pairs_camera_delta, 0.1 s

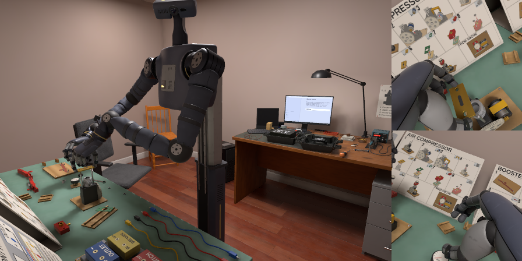R -586 141 1182, 7 92 -38, -53 -29 -80, 46, tips 15 16 124, 24 77 126, 7 77 126, -10 40 66, -21 39 60. L -449 149 983, -12 92 38, 75 -17 64, 39, tips 15 -10 124, 15 -82 125, 6 -45 62, -10 -43 56, -22 -42 51. Base. Camera 1383, -2 -97 -23

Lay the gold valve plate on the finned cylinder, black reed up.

R: position x=+0 y=+0 z=+1 grip=+1 thumb thumb_x=+0 thumb_y=+0 thumb_z=+0 index index_x=+0 index_y=+0 index_z=+0 middle middle_x=+0 middle_y=+1 middle_z=+0 ring ring_x=+0 ring_y=+0 ring_z=+0 little little_x=+0 little_y=+0 little_z=+0 | L: position x=-3 y=+0 z=+9 rotation rx=-0.1 ry=-5.3 rz=-1.3 grip=-15 thumb thumb_x=+1 thumb_y=-12 thumb_z=-1 index index_x=+1 index_y=+13 index_z=-1 middle middle_x=+0 middle_y=+0 middle_z=+0 ring ring_x=+0 ring_y=+0 ring_z=+0 little little_x=+0 little_y=+0 little_z=+0 | base forward=+0 left=+0 turn_left=+0.0
